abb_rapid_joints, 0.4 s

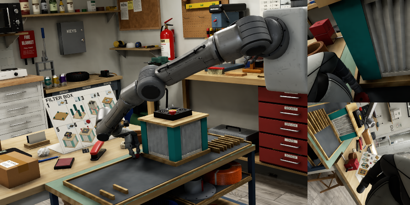R joints 19 68 6 94 104 -77 -87, 624 -522 341, 57 1 -82, 5 100 5, 25, tips 14 22 134, 16 80 135, 7 47 80, -11 43 71. L joints 62 37 -119 29 2 60 83, 687 269 29, -24 -12 -96, -41 91 -1, 10, tips 15 -31 134, 16 -69 135, 7 -47 75, -11 -43 66. Torso joints 800. Base. Camera -639 1319 617, 73 -65 -21, -67 -74 -7
T_ROB_R: MoveAbsJ [19.4,68.5,6.4,93.8,103.9,-76.7,-87.2], vmax, fine, tool0;
T_ROB_R: g_MoveTo 25.0;
T_ROB_R: Set_thumb [13.9,22.2,134.5];
T_ROB_R: Set_index [16.2,79.7,135.0];
T_ROB_R: Set_middle [6.7,47.0,79.8];
T_ROB_R: Set_ring [-10.7,43.2,70.9];
T_ROB_L: MoveAbsJ [62.0,36.5,-118.8,29.4,2.4,60.3,83.3], vmax, fine, tool0;
T_ROB_L: g_MoveTo 10.3;
T_ROB_L: Set_thumb [15.4,-31.4,134.0];
T_ROB_L: Set_index [16.4,-68.8,134.9];
T_ROB_L: Set_middle [7.0,-47.1,74.9];
T_ROB_L: Set_ring [-10.6,-43.4,66.0];
Set_torso [800.4];
Set_base [0.0,0.0,0.0];

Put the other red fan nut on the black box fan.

T_ROB_R: g_MoveTo 25.1;
T_ROB_R: Set_index [16.2,79.3,135.0];
T_ROB_R: Set_middle [6.6,47.1,80.0];
T_ROB_R: Set_ring [-10.9,43.5,70.2];
T_ROB_L: MoveAbsJ [63.8,39.3,-118.1,34.8,0.9,58.1,84.2], vmax, fine, tool0;
T_ROB_L: g_MoveTo 0.0;
T_ROB_L: Set_thumb [16.4,-46.4,130.0];
T_ROB_L: Set_index [18.2,-56.6,131.0];
T_ROB_L: Set_middle [7.1,-47.2,70.1];
T_ROB_L: Set_ring [-10.6,-44.8,61.1];
